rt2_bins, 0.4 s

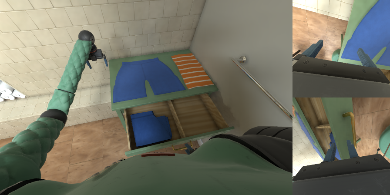R 204 -305 813, 75 0 -67, -67 -1 -75, 36. L 866 193 1032, 0 0 -100, 0 -100 0, 110. Base. Camera 125 -15 1606, 55 -12 -83, -21 -98 0

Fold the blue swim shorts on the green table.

0 132 125 135 128 121 126 172 128 128 128 128 128 128 0 128 128 128
